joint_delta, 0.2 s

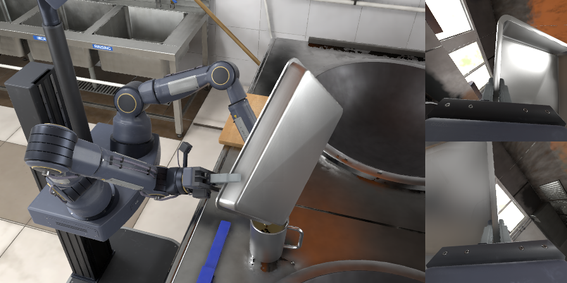R joints 25 23 34 130 -3 -77 95, 545 -196 409, 94 0 33, -26 -61 75, 12. L joints 5 68 10 77 145 87 47, 715 88 311, 71 -28 65, -70 -33 63, 11. Torso joints 531. Camera 712 -892 1142, -24 72 -65, 95 30 -2

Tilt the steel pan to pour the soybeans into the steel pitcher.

R489523493517481430476488 L510517503488481544510489
